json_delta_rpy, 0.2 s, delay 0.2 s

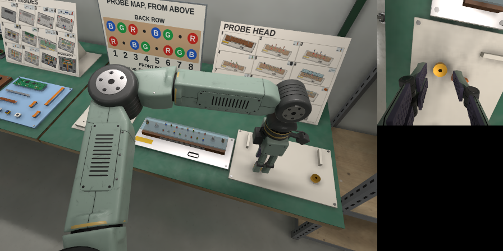R 652 -227 58, 0 0 -100, 98 17 0, 40. Base. Camera 280 -122 621, 60 20 -77, 30 -95 -1

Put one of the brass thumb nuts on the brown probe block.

{"arm": {"position": {"x": 0.5, "y": 0.0, "z": -10.4}}}
